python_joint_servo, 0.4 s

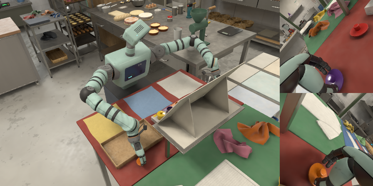R joints 106 72 -104 81 -121 55 -132, 678 -361 870, 0 0 -100, 95 -31 0, 34, tips 13 16 104, 20 63 105, 5 63 105. L joints 58 95 -51 103 93 -52 41, 562 414 868, 0 0 -100, -100 9 0, 34, tips 13 -16 104, 20 -62 106, 5 -63 105. Torso joints 153. Base. Camera 1230 -691 1828, -66 43 -62, 59 80 -7
right.servo_j([1.847, 1.254, -1.819, 1.415, -2.105, 0.952, -2.298])
right.gripper.move(0.034)
right.move_thumb(0.013, 0.016, 0.104)
right.move_index(0.020, 0.063, 0.105)
right.move_middle(0.005, 0.063, 0.105)
left.servo_j([1.018, 1.662, -0.891, 1.791, 1.627, -0.912, 0.712])
left.gripper.move(0.034)
left.move_thumb(0.013, -0.016, 0.104)
left.move_index(0.020, -0.062, 0.106)
left.move_middle(0.005, -0.063, 0.105)
torso.move(0.153)
base.move(0.000, 0.000, 0.000)

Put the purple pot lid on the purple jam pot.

right.gripper.move(0.035)
right.move_index(0.020, 0.062, 0.105)
left.servo_j([1.015, 1.660, -0.893, 1.789, 1.623, -0.908, 0.710])
left.gripper.move(0.024)
left.move_thumb(0.013, -0.021, 0.104)
left.move_index(0.020, -0.057, 0.105)
left.move_middle(0.005, -0.058, 0.105)
